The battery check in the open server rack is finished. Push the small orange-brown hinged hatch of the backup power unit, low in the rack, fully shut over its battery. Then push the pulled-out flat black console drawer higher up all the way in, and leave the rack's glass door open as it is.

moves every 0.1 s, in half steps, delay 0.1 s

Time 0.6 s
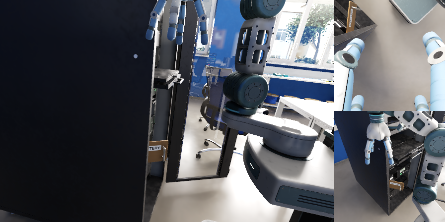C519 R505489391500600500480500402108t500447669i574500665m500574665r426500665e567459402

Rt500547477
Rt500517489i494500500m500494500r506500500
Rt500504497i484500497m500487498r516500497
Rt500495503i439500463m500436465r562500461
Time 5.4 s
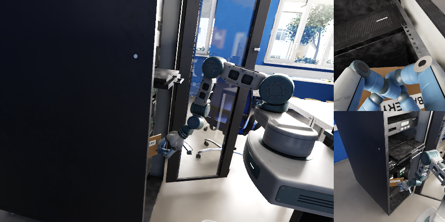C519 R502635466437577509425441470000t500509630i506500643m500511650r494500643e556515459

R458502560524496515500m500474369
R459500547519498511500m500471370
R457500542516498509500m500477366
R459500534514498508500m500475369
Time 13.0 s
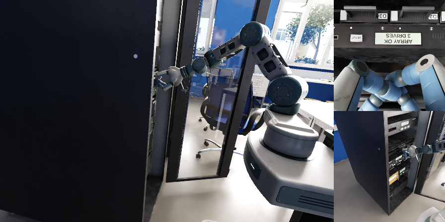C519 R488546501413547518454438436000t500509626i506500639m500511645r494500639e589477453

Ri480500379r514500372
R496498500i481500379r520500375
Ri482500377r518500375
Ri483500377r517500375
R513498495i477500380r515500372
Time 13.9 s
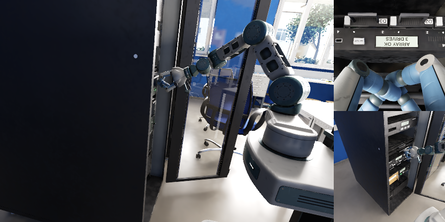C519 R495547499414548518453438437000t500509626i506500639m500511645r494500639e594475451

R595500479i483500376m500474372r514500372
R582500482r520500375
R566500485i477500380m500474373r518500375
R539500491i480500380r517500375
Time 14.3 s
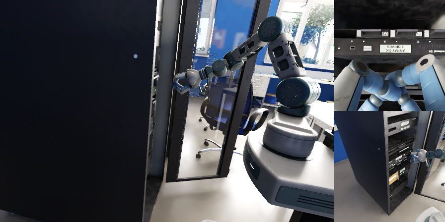C519 R514547495414548519452438437000t500509626i506500639m500511645r494500639e607471446

Ri480500379r515500372
Ri481500379r514500372
Ri482500377r520500375
Ri477500380m500466376r525500378
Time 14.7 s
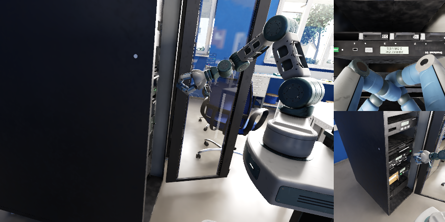C519 R519547494414548518453438437000t500509626i506500639m500511645r494500639e610470445

Rt500466531i472500394m500461391r530500393
Rt500446535i460500435m500452434r541500435
Rt500414534i480500492m500474489r522500491
Rt500396528i531500523m500525519r472500523
Rt500403526i586500515m500581510r411500514
Rt500424509m500578507r419500508
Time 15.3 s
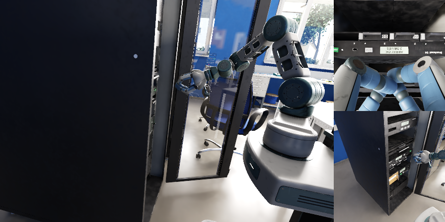C519 R519547494414548518453438437008t500484647i512500652m500511654r488500652e610470445

Rt500478494i563500493m500556495r436500492
Rt500492498m500527491r474500491
Ri510500496m500513495r490500496
Rt500500501r498500499
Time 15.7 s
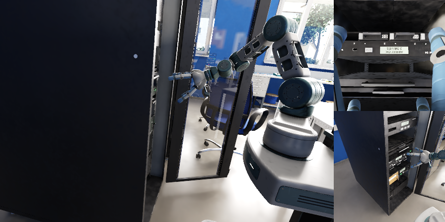C519 R519547494414548518453438437160t500404655i594500658m500590660r405500658e610470445

Rt500501501i499500500r501500500
Rm500499500
Rt500501501i498500500r502500500
Rt500501501
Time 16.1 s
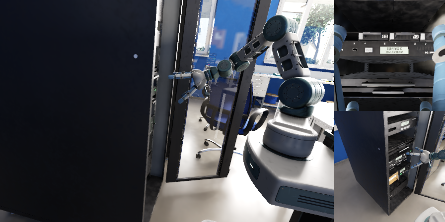C519 R519547494414548518453438437160t500404656i596500657m500596658r404500658e610470445

Rt500501501m500499500
hold
hold
Rt500501500i499500500
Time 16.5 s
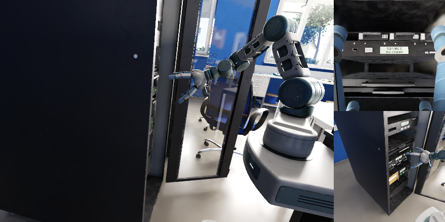C519 R519547494414548518453438437160t500405657i595500657m500594658r405500658e610470445

Rr501500500
hold
hold
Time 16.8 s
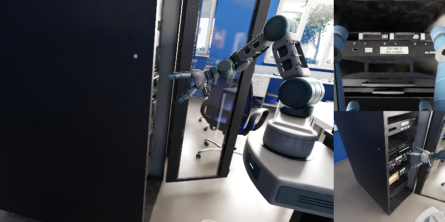C519 R519547494414548518453438437160t500406657i594500657m500594658r406500658e610470445

Rt500500501
done
